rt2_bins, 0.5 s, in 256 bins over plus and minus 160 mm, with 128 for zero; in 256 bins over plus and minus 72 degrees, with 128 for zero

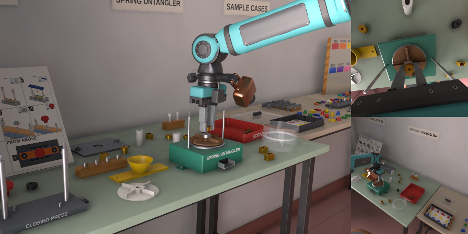R 544 127 106, 0 1 -100, 4 -100 0, 24. Camera -207 982 396, 70 -68 -23, -69 -72 2

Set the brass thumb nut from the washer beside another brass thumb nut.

0 174 148 137 128 128 70 216
